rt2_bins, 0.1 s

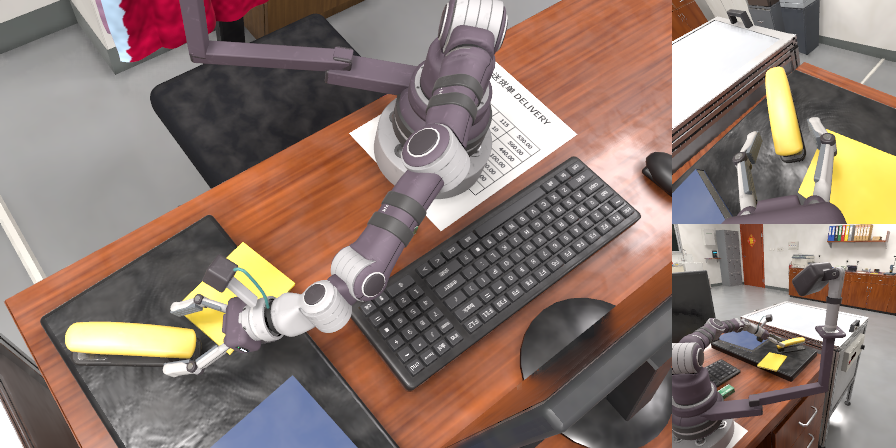R 378 -269 87, 14 -83 -55, -99 -16 0, 57. Camera 584 -110 781, -48 -1 -87, -15 99 7

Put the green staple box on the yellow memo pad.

0 120 138 135 130 128 117 21
